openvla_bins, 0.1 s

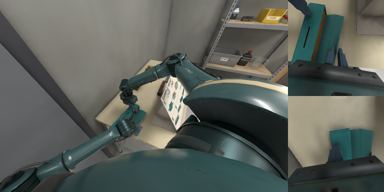R -99 74 717, 4 64 76, 88 33 -33, 0. L -54 186 607, 15 25 96, 85 47 -25, 12. Base. Head -42 44. Camera 604, 0 -72 -69

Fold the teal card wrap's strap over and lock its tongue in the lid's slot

128 128 128 128 128 128 1 133 132 127 131 124 133 3 128 128 128 128 128
